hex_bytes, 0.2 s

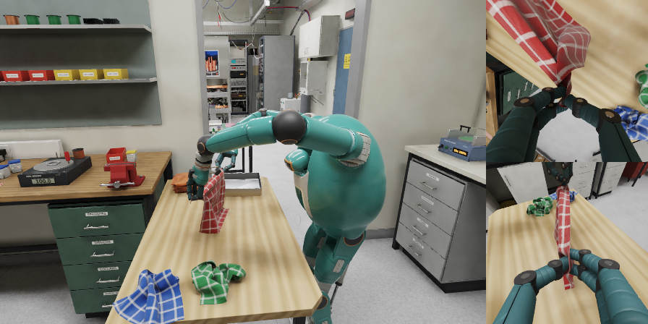R -102 456 1221, -25 64 -72, -95 0 33, 0, tips 0 -1 141, 12 6 145, -12 3 143. L -195 459 950, -31 93 22, 46 34 -82, 0, tips 0 3 141, 12 -7 145, -12 -4 144. Base. Camera 668, -1 32 95, 100 2 0

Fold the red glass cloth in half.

7EB7E8800800800800FFF80080080080080080080080080081C82B845800800800FFF800800800800800800800800800800800800
